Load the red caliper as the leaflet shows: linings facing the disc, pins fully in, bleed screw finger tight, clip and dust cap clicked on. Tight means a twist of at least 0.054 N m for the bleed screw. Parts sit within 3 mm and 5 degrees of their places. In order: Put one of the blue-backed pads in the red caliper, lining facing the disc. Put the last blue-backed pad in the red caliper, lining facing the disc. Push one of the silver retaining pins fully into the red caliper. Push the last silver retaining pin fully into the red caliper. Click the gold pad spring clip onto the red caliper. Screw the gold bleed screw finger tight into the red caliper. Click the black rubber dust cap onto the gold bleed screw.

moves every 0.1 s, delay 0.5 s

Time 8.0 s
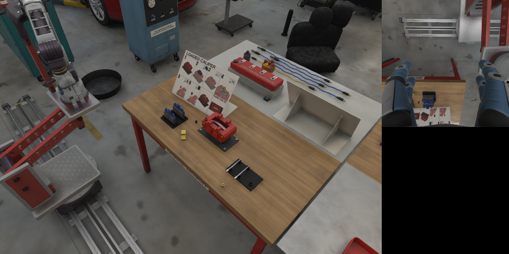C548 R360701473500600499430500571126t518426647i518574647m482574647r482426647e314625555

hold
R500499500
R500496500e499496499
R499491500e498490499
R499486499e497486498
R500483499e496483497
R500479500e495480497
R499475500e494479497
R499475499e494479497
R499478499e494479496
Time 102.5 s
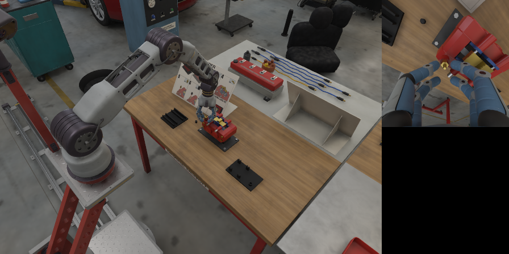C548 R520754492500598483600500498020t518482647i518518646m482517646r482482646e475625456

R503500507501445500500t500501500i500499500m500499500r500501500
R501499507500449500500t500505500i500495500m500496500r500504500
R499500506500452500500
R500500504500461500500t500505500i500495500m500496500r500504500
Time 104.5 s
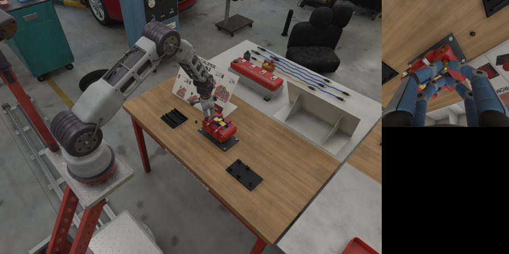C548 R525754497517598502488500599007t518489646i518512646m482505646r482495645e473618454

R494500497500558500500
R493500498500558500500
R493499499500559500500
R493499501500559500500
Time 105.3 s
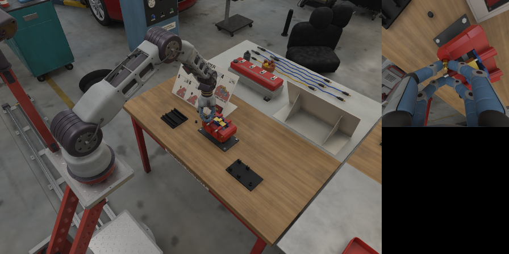C548 R521754492501598482600500505007t518489646i518512646m482505646r482495645e474624457

R498499506500559500500
R500499507500558499500
R501499507500558499500
R502499506500551500500
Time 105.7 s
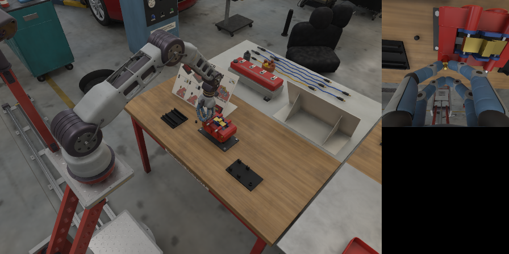C548 R517754494487598487568499427007t518489646i518512646m482505646r482495645e477626456

R503499504500539500500
R502499502500524500500
hold
hold
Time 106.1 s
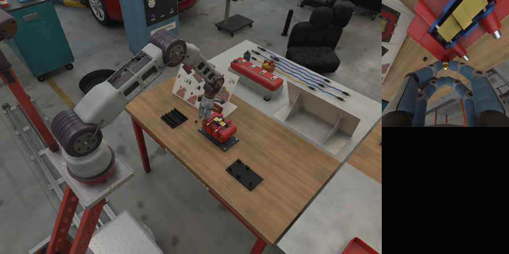C548 R516754497482598501489499401007t518489646i518512646m482505646r482495645e478625453

hold
R500499500500501500500
Rt501515493i499481491m500481490r500518490
R500499500500501499500t500504498i500494498m500494497r500506497
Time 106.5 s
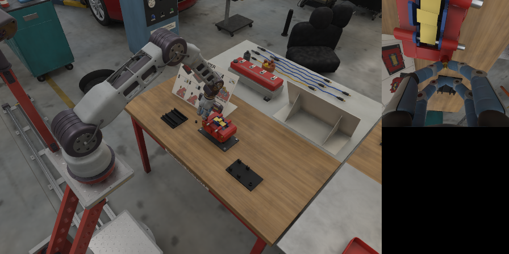C548 R517754499485598510444499417007t517489646i518512646m482505646r482495645e479623451

Rt500499500i500501500m500501500r500499500
hold
R500500500
Rt500499500i500500499m500500499r500500499
Rt500497500i500502500m500503500r500498500
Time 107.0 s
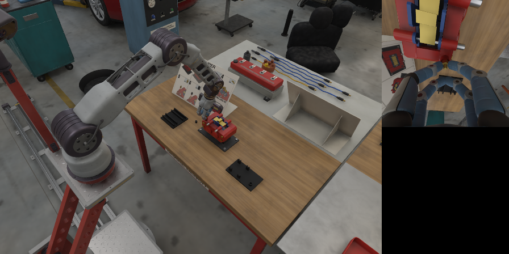C548 R517754499485598510443500418008t517489647i518512646m482505646r482495645e479623451

Rt501493499i500507500m500509500r500491500
Ri500508501m500511501r500489501
Rt501497500i500505501
R500497500i500501500
R500485500t501499500i500501500m500504500r500496500
R499475503503498499500
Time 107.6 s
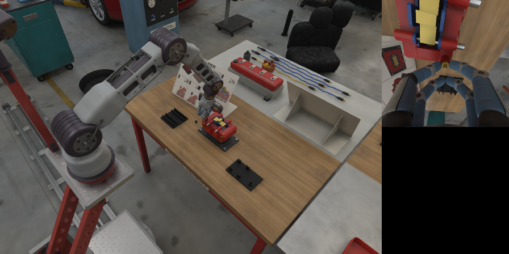C548 R517754499486598510443500418015t517485647i518516646m482509646r482492646e479622451

R494474513511494494500i500499500r500498500
R490483522517490488500i500499500
R489497524516488483500
R490511522510488479500
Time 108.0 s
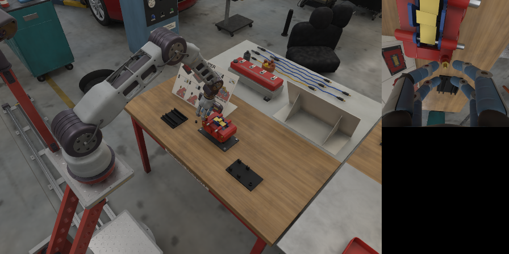C548 R517753499486598510443500418025t518480647i518521647m482518647r482482646e478622451

R491520518502487474500
R491522514498487472500
R494516511497490479500
R497510505497495488500
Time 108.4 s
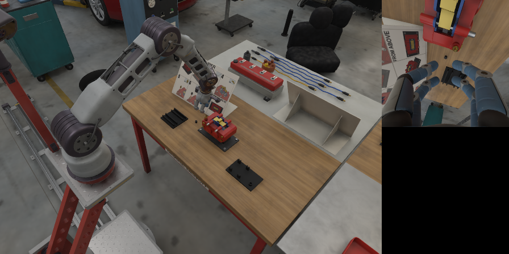C548 R514744506496596526453521414026t519479646i518521647m482521646r482479646e474612449

R499508501496497492500
R498507502496497493500
R498506503496497493500
R499506503496497493500
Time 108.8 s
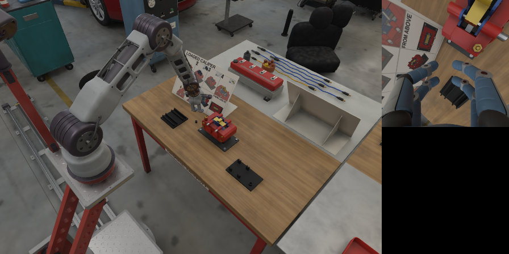C548 R511752514524592531481536409026t519479646i518521647m482521646r482479646e466612457

R499507503497497493500
R498507503497497492500
R498512504494496489500
R497522506487493482500
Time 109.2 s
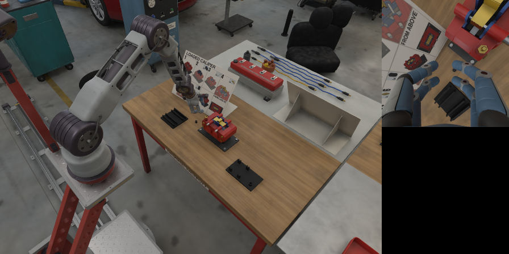C548 R511755515534590529490534406026t519479646i518521647m482521646r482479646e463615461

R496531505481492479500
R496534504481494482500
R498528502486497487500
R499514501493499493500
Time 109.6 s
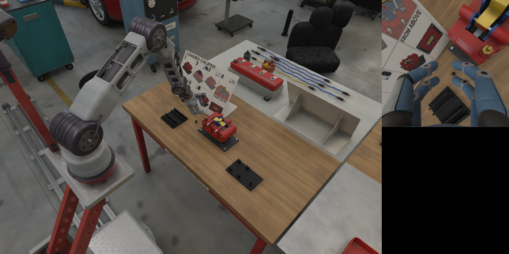C548 R511758516543587526498529404026t519479646i518521647m482521646r482479646e460618465

R499503500
hold
hold
R500509501
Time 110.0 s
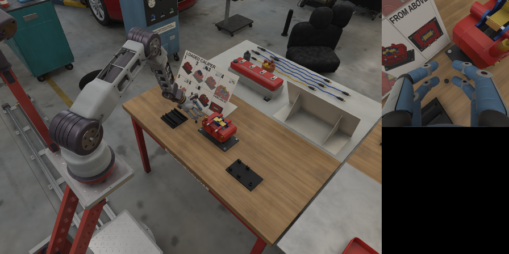C548 R510770518563577511512504401026t519479646i518521647m482521646r482479646e453634476

R499519502
R499524502
R500522501
R500514500
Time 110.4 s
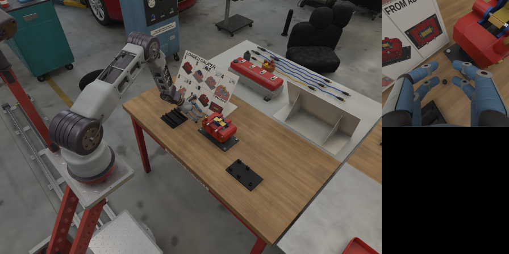C548 R510772518566575508513500401026t519479646i518521647m482521646r482479646e451639478

R500505500
hold
Rt500501500i500498500m500499500r500501500
Rt500504500i500495500m500495500r500504500
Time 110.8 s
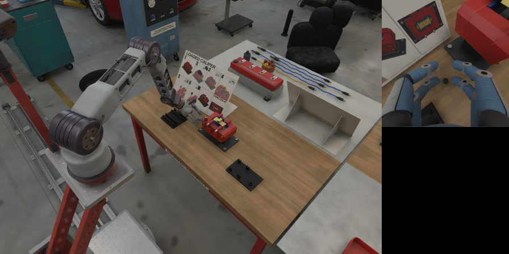C548 R510780518566575508513500401026t519479646i518521647m482521646r482479646e451645480

Ri500495500
Rt500504500i500495500m500495500r500504500
Rt500504500i500495500m500495500r500504500
Rt500504500i500495500m500495500r500504500
Rt500504500i500495500m500495500r500504500
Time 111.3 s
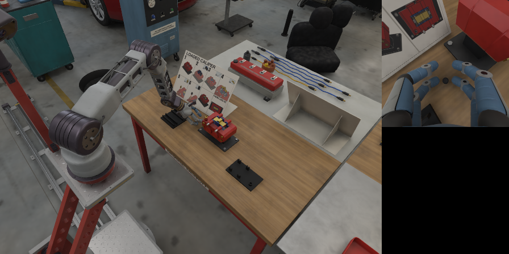C548 R510782518566575508512500401025t519479646i518521647m482521646r482480646e452649480

Rt500504500i500495500m500495500r500505500
Rt500504501i500495500m500500499r500499500
Rt500504501i500495500r500499500
Rt500505500i500495499m500500499
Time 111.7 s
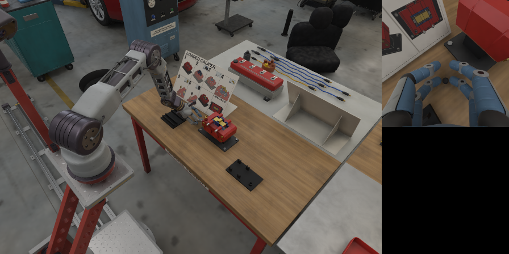C548 R510782518566575508513500401014t519485646i518515647m482515647r482484646e452648480

Rt500501499i500498499m500498499r500503499
Rt500504498i500494497m500493498r500508497
Rm500492498r500509497
Rt500504498
